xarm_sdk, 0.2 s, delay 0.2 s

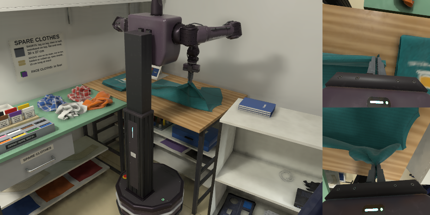R 329 -85 1010, -8 0 -100, 28 -96 -2, 4. L 320 388 906, -34 -1 -94, -3 100 0, 5. Base. Camera -1201 -1048 1661, 70 56 -43, 63 -78 2
right.set_servo_cartesian([329.1, -84.6, 1010.4, -178.9, 4.7, 16.3])
right.set_gripper_position(33)
left.set_servo_cartesian([320.2, 387.6, 906.0, 179.8, -19.8, -178.4])
left.set_gripper_position(35)
base.move(0.0, 0.0, 0.0)

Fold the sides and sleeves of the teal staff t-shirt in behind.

right.set_servo_cartesian([302.8, -85.6, 996.7, -178.9, 5.0, 16.8])
right.set_gripper_position(44)
left.set_servo_cartesian([299.9, 387.2, 896.2, 180.1, -15.2, -178.5])
left.set_gripper_position(47)
